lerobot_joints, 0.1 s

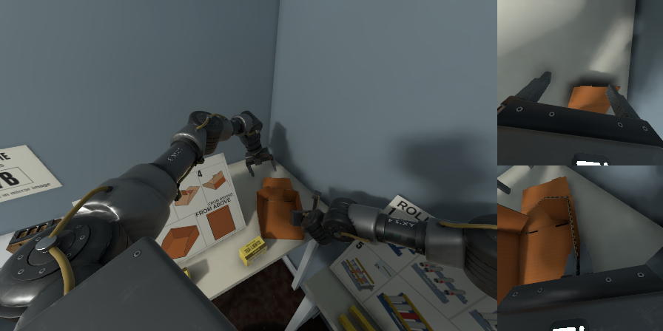R joints 87 -8 -117 84 -33 -38 -43, 584 156 34, 60 42 -68, 58 -82 -1, 2. L joints 90 32 -115 41 -57 32 -37, 699 405 49, 19 -28 -94, 53 -78 34, 104. Torso joints 746. Base. Head 38 38. Camera 120 54 605, 63 48 -61, 61 -79 0
{"right_j1.pos": 87.3, "right_j2.pos": -8.1, "right_j3.pos": -117.3, "right_j4.pos": 83.9, "right_j5.pos": -32.8, "right_j6.pos": -37.9, "right_j7.pos": -42.9, "right_grip.pos": 2, "left_j1.pos": 90.3, "left_j2.pos": 32.4, "left_j3.pos": -115.0, "left_j4.pos": 41.3, "left_j5.pos": -56.7, "left_j6.pos": 31.6, "left_j7.pos": -36.9, "left_grip.pos": 95, "t1.pos": 745.5, "forward.pos": 0.0, "left.pos": 0.0, "turn_left.pos": 0.0, "pan.pos": 37.6, "tilt.pos": 37.5}

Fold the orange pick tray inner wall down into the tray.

{"right_j1.pos": 87.7, "right_j2.pos": -6.0, "right_j3.pos": -121.3, "right_j4.pos": 90.8, "right_j5.pos": -21.8, "right_j6.pos": -48.9, "right_j7.pos": -46.4, "right_grip.pos": 0, "left_j1.pos": 90.7, "left_j2.pos": 34.9, "left_j3.pos": -112.6, "left_j4.pos": 46.5, "left_j5.pos": -57.2, "left_j6.pos": 27.9, "left_j7.pos": -35.2, "left_grip.pos": 95, "t1.pos": 745.5, "forward.pos": 0.0, "left.pos": 0.0, "turn_left.pos": 0.0, "pan.pos": 37.6, "tilt.pos": 37.6}
